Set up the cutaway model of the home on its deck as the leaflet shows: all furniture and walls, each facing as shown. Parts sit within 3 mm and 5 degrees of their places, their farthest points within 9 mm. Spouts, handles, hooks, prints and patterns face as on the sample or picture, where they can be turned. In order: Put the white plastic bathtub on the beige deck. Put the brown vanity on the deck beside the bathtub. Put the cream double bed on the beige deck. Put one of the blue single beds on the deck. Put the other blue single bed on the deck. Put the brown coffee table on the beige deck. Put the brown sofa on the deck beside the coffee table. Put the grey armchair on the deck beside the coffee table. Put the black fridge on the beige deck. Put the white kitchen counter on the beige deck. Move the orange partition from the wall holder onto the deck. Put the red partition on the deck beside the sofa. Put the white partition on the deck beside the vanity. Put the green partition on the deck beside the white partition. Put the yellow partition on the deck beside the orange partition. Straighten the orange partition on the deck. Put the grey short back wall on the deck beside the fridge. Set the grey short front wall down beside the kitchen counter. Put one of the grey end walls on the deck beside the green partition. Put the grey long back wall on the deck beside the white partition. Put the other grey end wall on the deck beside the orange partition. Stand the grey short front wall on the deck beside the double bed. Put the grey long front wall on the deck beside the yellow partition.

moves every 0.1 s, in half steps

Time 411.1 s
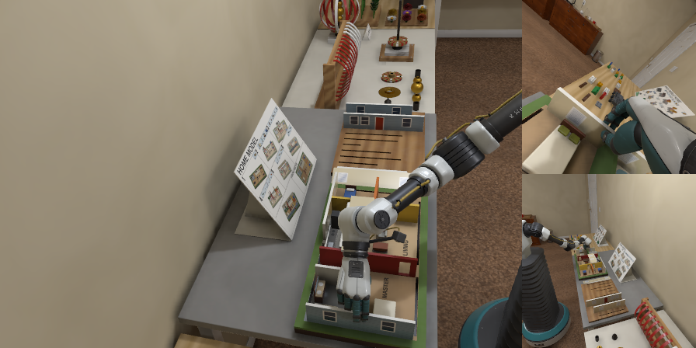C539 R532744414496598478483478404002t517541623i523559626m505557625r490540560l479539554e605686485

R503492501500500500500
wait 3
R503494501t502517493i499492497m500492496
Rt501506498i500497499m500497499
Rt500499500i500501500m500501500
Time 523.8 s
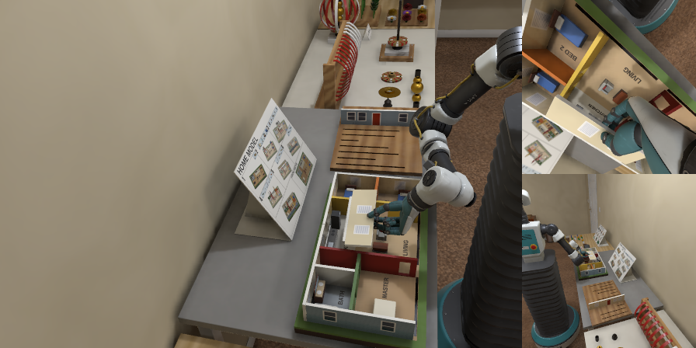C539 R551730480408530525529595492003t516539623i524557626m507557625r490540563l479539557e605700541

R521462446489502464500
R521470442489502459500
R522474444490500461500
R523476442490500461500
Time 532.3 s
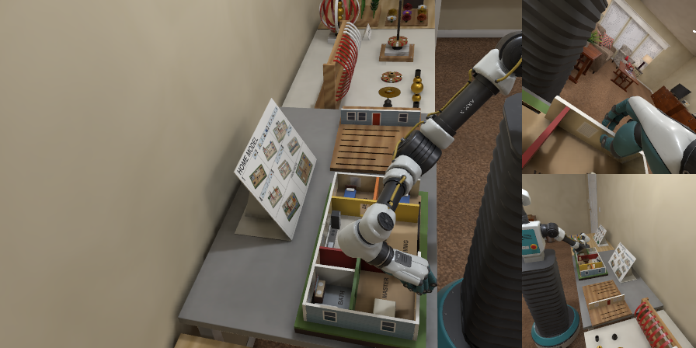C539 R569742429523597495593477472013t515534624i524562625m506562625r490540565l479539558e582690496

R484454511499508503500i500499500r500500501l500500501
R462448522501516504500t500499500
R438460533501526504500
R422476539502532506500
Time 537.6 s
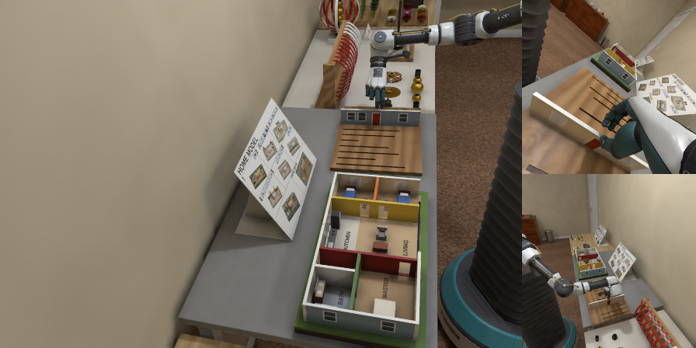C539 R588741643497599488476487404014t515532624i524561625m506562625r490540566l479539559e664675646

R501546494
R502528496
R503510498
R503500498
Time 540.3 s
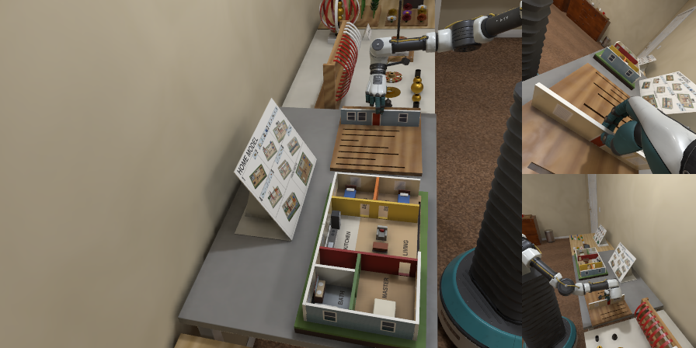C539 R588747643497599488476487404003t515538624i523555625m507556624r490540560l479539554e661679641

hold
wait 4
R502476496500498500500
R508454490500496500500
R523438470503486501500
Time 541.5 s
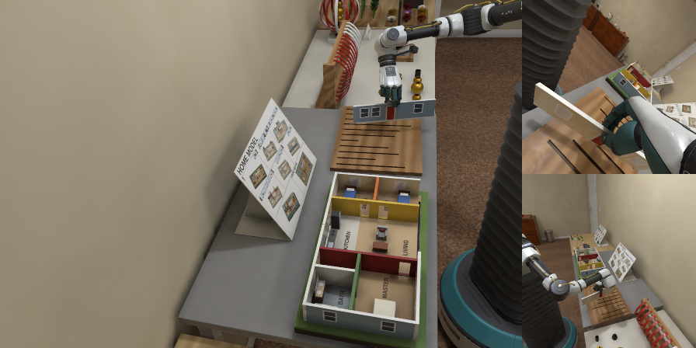C539 R599731627500599489503489401003t515538624i523555625m507555624r490540560l479539554e672670652

R558460419500458500500
R558458419500458500500
R556458420500460500500
R557460421500460500500
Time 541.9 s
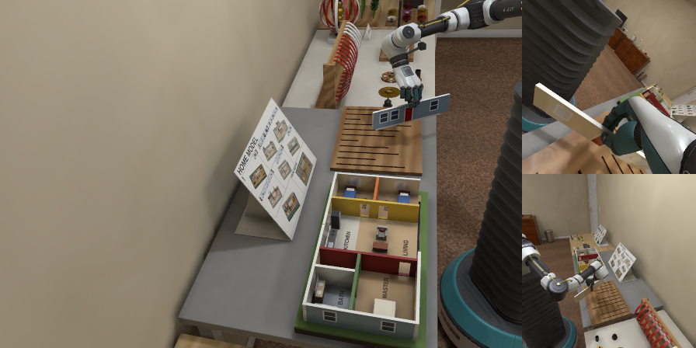C539 R611723611503599490532490406003t515538624i523555625m507555624r490540560l479539554e674665656

R554462424500462500500
R543470439500470500500
R531476454500478500500
R516486477
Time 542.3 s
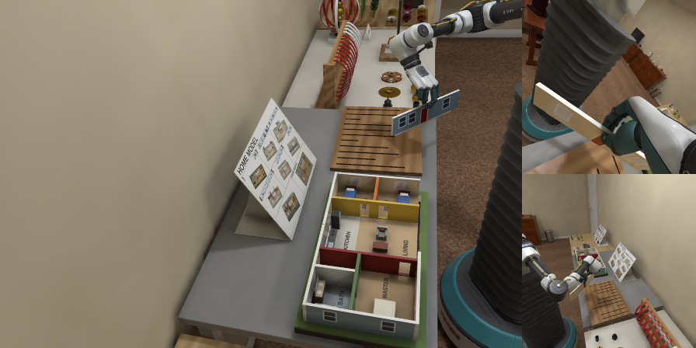C539 R619718599504600491550490414003t515538624i523555625m507555624r490540560l479539554e674668654

R506494491
hold
hold
hold
hold
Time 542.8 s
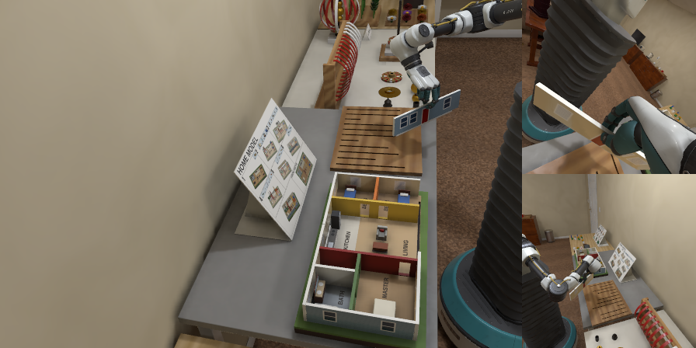C539 R620718599505599491549490414003t515538624i523555625m507555624r490540560l479539554e674668654

hold
R498498497
hold
hold
hold
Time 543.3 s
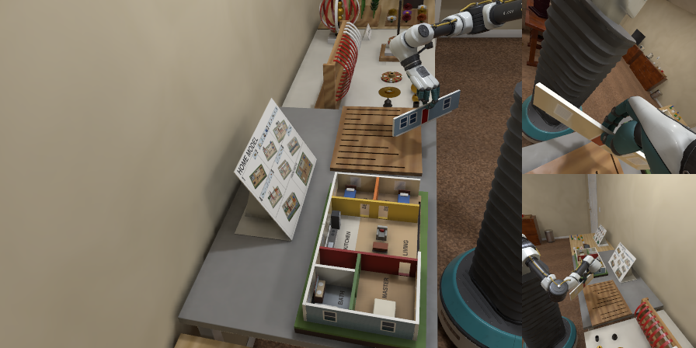C539 R619718599505599491549490414003t515538624i523555625m507555624r490540560l479539554e674669653

B500500502
B502501510
B504502521
B506504534
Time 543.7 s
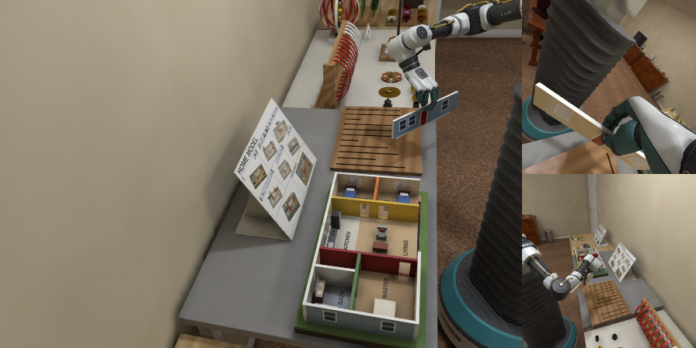C539 R616718595505599491553490416003t515538624i523555625m507555624r490540560l479539554e670669652

B508505544
B510506555
B511506562
B512507569
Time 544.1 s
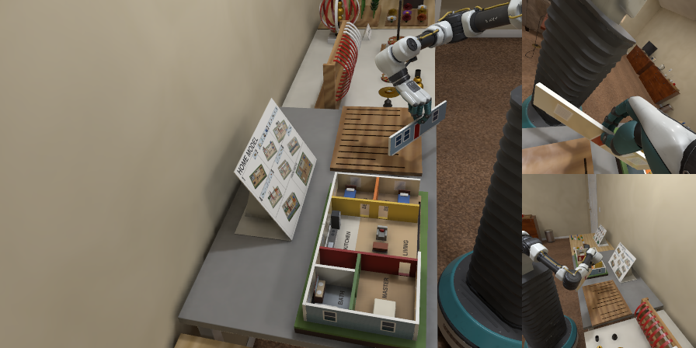C539 R605718575506599492566490426003t515538624i523555625m507555624r490540560l479539554e651669641

B513508575
B513509579
B513509580
B514509581
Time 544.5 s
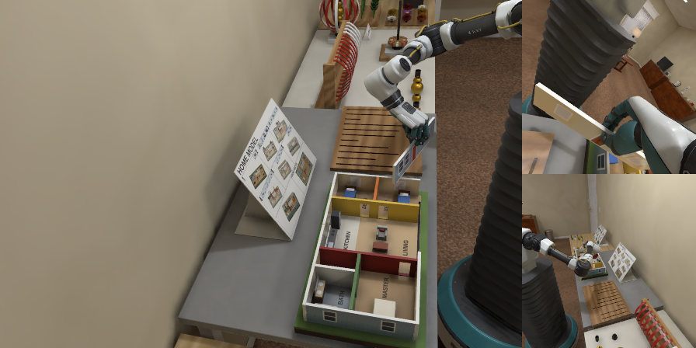C539 R595718544508599494581490443003t515538624i523555625m507555624r490540560l479539554e625669620

B514508579
B513508576
B512508570
B511507564
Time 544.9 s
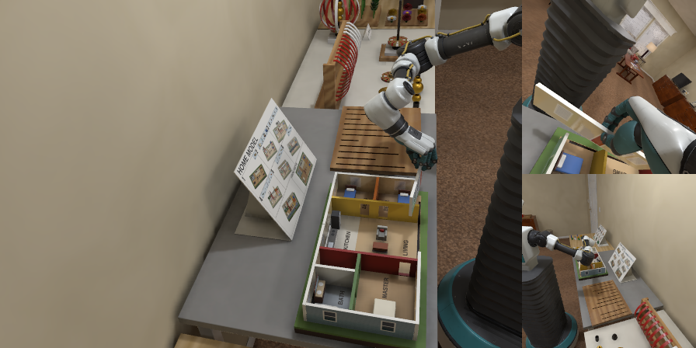C539 R592718514509599496592490462003t515538624i523555625m507555624r490540560l479539554e605669594

B509506555
B508504546
B506503537
B504502525
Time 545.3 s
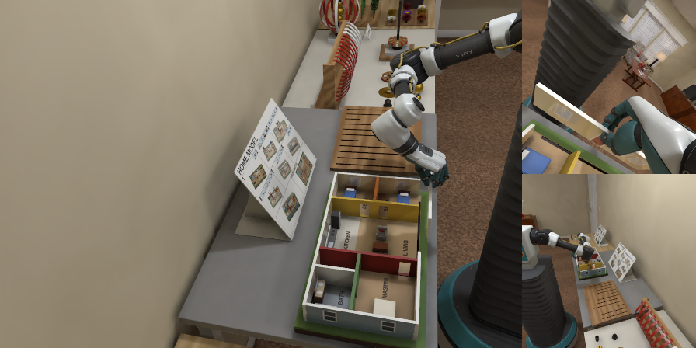C539 R594718497510599497596490474003t515538624i523555625m507555624r490540560l479539554e595669576

B502502513
hold
hold
hold
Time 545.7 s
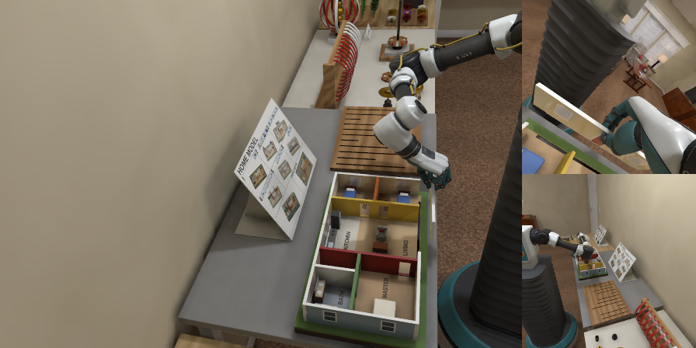C539 R594718495510599497596490475003t515538624i523555625m507555624r490540560l479539554e594669572

hold
hold
R501500497
R501516497
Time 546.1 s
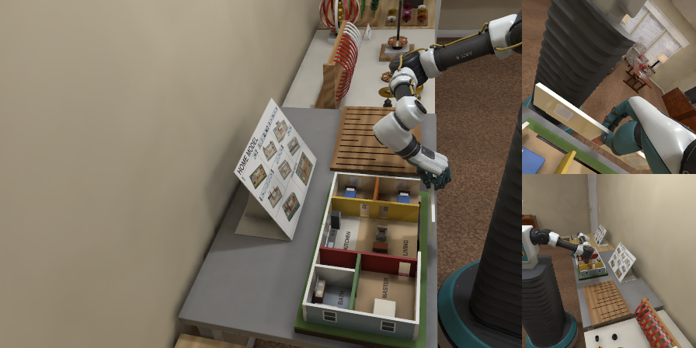C539 R594719495510600497596490475003t515538624i523555625m507555624r490540560l479539554e594669572

R499536498
R497560499
R494574499
R499566498
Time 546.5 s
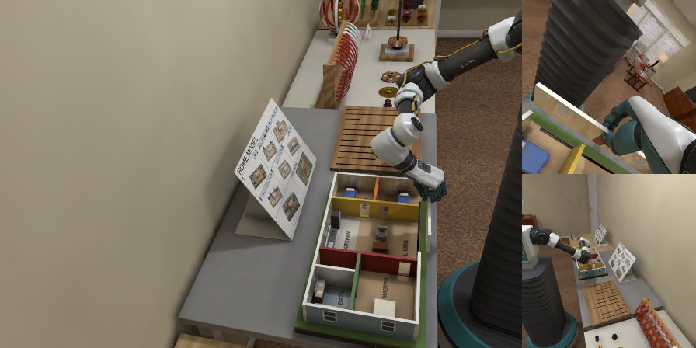C539 R593732495510599497596489475003t515538624i523555625m507555624r490540560l479539554e600681569

R501548497
R502524499
hold
hold
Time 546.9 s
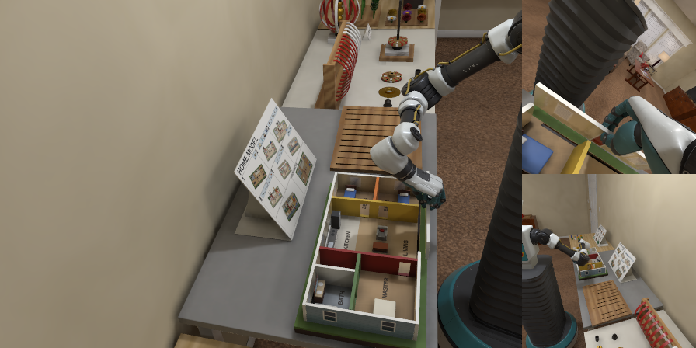C539 R593737495510599497596490475003t515538624i523555625m507555624r490540560l479539554e604686567

hold
hold
R489500495499502503500
R478502493
R477506492498500504500
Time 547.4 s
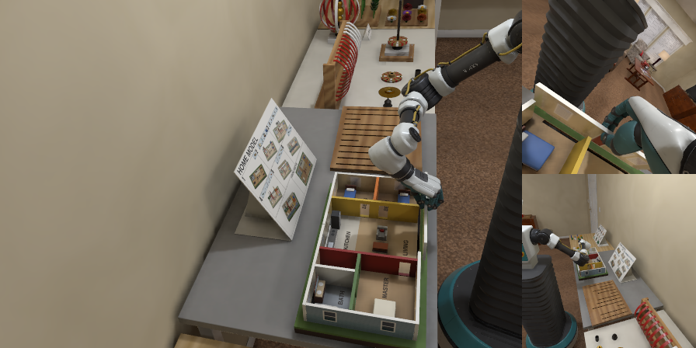C539 R591737495509600497596491474003t515538624i523555625m507555624r490540560l479539554e604687566

R483508493498500504500
R492508496
R497504499
R500504500
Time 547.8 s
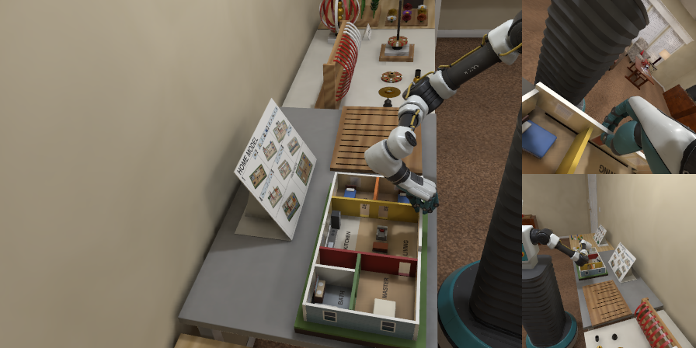C539 R588739494507600496596492474003t515538624i523555625m507555624r490540560l479539554e604688564

R502504499
R502504499
R503504501
hold
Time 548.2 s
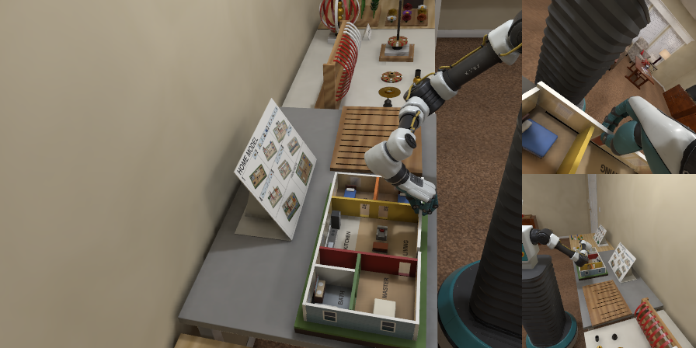C539 R588741494507600496596492474003t515538624i523555625m507555624r490540560l479539554e605689563

hold
R502498499
hold
hold
R501498502502500499500
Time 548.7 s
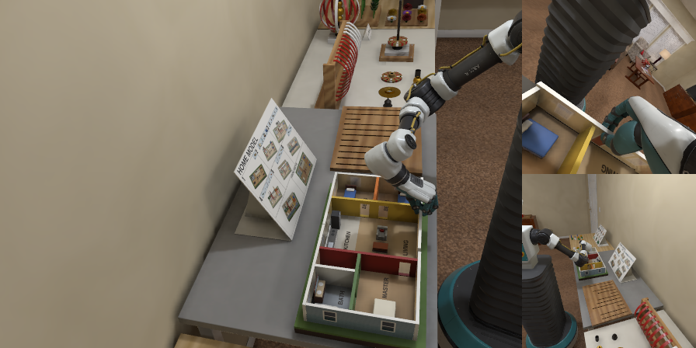C539 R588741494507600496596492474003t515538624i523555625m507555624r490540560l479539554e605689563

R502502503
R501504502504500499500
R503504501
R502504499504500499500
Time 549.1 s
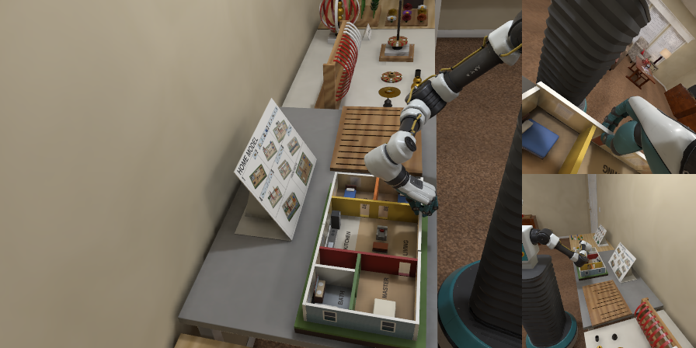C539 R588742494508600498596492474003t515538624i523555625m507555624r490540560l479539554e606690562

R502506499
R501508497
R501510497503500501500
R501510497
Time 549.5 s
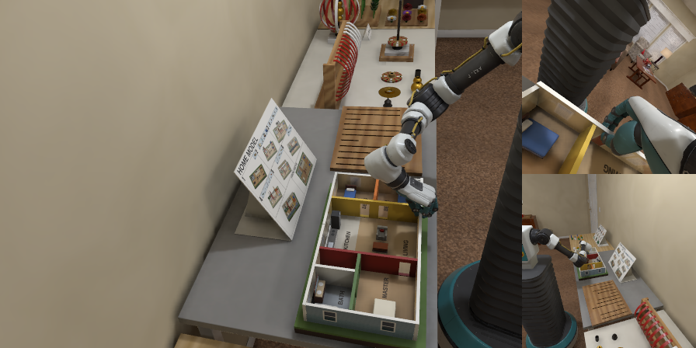C539 R588743494508600500596492474002t515538624i523555625m507555624r490540560l479539554e607692559

R501510497
R501506497
hold
R501500497
R501496497
R501496497
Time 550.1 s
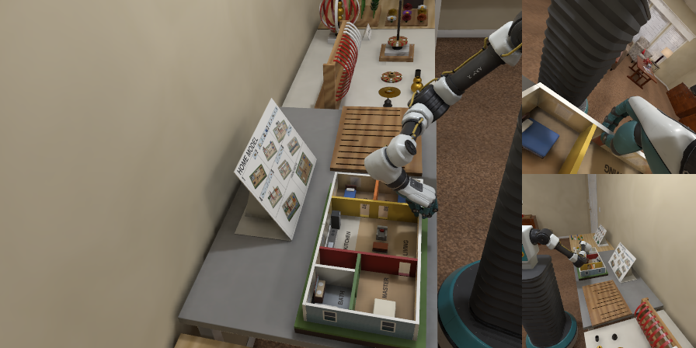C539 R588743494508600500596492474003t515538624i523555625m507555624r490540560l479539554e607693559

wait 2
Rt501511497i499494498m499495498
Rt500501500i500499500m500499500
Rt500498500i500502500m500502500
Rt500496500i500504500m500504500
Rt500489500i500511500m500511500r500500501l500500501
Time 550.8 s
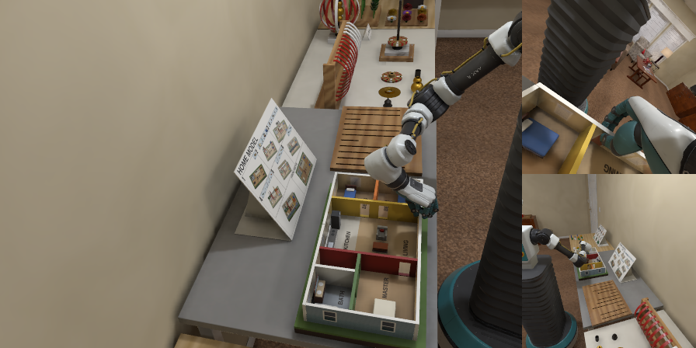C539 R588743493508600500596492474008t516535624i523558625m507558624r490540560l479539554e607692559

Rt500481500i500519500m500519500r500500502l500500503
Rt500485500i500515500m500515501l500500503
R503494501r500500502l500500503
R503482501m499502500r500500502
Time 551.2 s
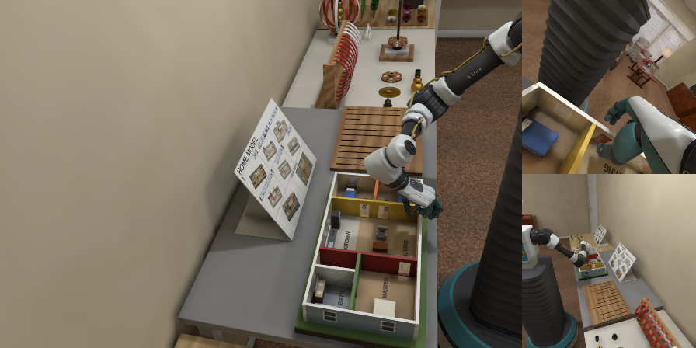C539 R588743493508600500596492474043t515518624i523576625m507576625r490540563l479539557e607692559

R504466499i501500500r500500502l500500502
R517448496r500500502
R533436492l500500501
R557434485r500500501
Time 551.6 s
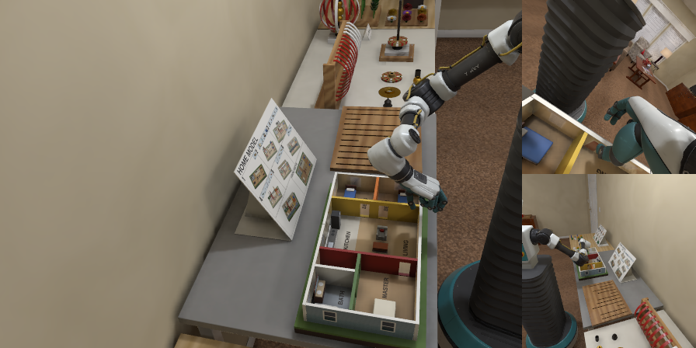C539 R591734493508600500596493474044t515517624i524576625m506576625r490540565l479539559e604688563

R576440479
R583448476
R579456477
R562468481
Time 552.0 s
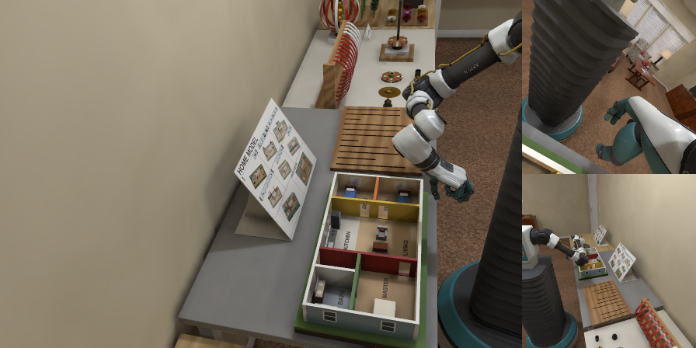C539 R606723488507600500596493474044t515517624i524576625m506576625r490540566l479539559e604688564

R546476485
R523486491
hold
R502498499
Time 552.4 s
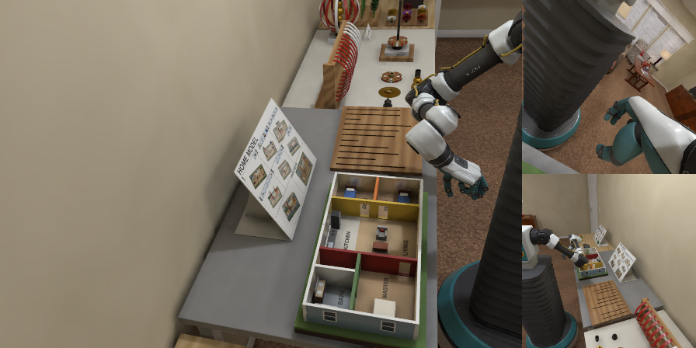C539 R612720487508600500596493474044t515517624i524576625m506576625r490540566l479539559e606690563

hold
hold
hold
hold
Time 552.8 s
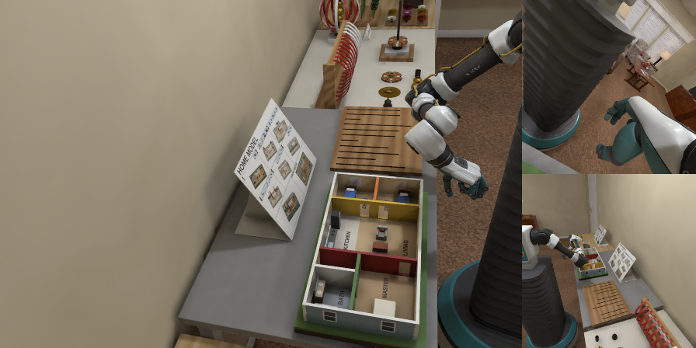C539 R612721487508600500596492474044t515517624i524576625m506576625r490540566l479539559e606690563

hold
hold
hold
hold
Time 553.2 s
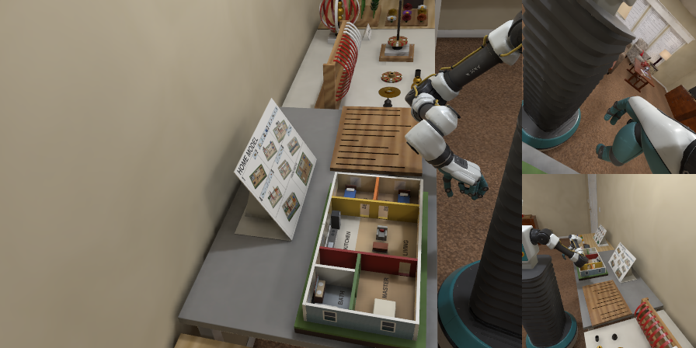C539 R612721487508600500596492474044t515517624i524576625m506576625r490540566l479539559e606690563

done
